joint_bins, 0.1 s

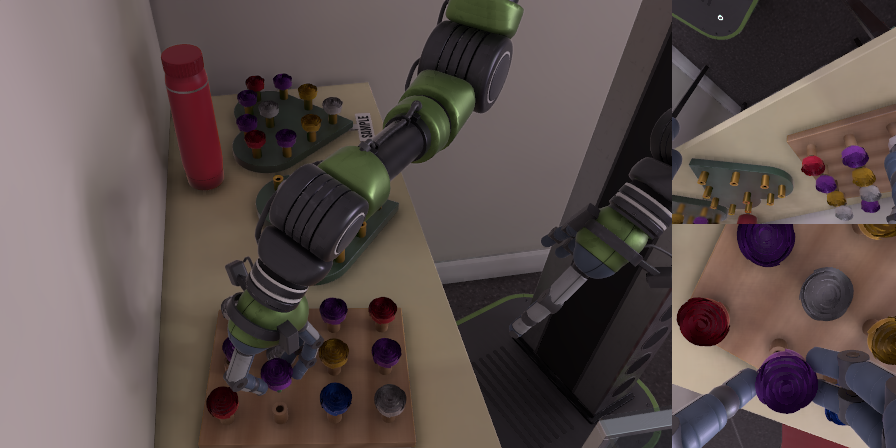R joints -28 24 75 -13 -60 -159, 621 40 104, 0 0 -100, -99 -16 0, 28, tips 0 -23 145, 12 23 146, -12 23 146. L joints -28 -42 143 -25 -62 -109, 298 119 165, 21 -37 -91, 86 50 0, 126, tips 0 75 145, 12 -74 147, -12 -74 147. Torso joints 681. Base. Camera 746 409 744, -34 -61 -71, -87 49 0

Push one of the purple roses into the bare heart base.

133 118 145 128 121 127 27 128 128 128 128 128 128 128 128 128 128 128 128 128 128 128 255 128 128 128 128 128 128 128 128 128 128 128 128 128
